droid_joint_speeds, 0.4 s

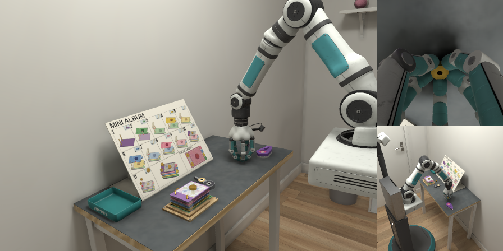R joints 10 29 118 1 33 -99, 513 -80 816, 0 0 -100, 3 100 0, 15, tips 0 -16 146, 15 -4 146, 10 12 147, -9 12 146, -16 -5 147. Torso joints 630. Base. Camera -28 1002 1339, 58 -76 -29, -81 -58 -7

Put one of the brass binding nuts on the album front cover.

[0.00, -0.02, 0.00, 0.00, 0.02, 0.00, 1.00, 0.000, 0.000, 0.000, -0.003, -0.001, -0.002, 0.000, 0.000, 0.000, 0.000, 0.000, 0.000, 0.000, 0.000, 0.000, 0.000, 0.000, 0.000, 0.000]
